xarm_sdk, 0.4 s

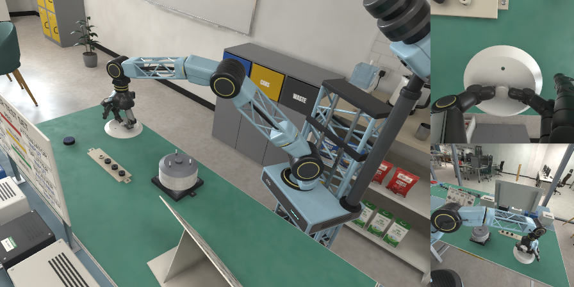R 743 -486 65, 1 0 -100, 42 -91 0, 22, tips 0 -25 157, 30 109 169, 0 21 159, -30 109 169. Base. Camera 904 725 826, -39 -72 -57, -91 40 12
arm.set_servo_cartesian([743.1, -485.6, 64.6, 179.8, -0.4, 24.6])
arm.set_gripper_position(125)
arm.move_thumb(0.0, -25.0, 157.3)
arm.move_index(30.3, 108.6, 169.2)
arm.move_middle(0.0, 20.7, 158.5)
arm.move_ring(-30.3, 108.7, 169.1)
base.move(0.0, 0.0, 0.0)

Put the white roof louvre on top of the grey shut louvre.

arm.set_servo_cartesian([710.5, -397.6, 130.7, 179.9, -0.3, 24.6])
arm.set_gripper_position(40)
arm.move_thumb(0.0, -18.4, 154.9)
arm.move_index(30.3, 98.9, 174.9)
arm.move_middle(0.0, 9.7, 154.7)
arm.move_ring(-30.3, 97.6, 175.0)
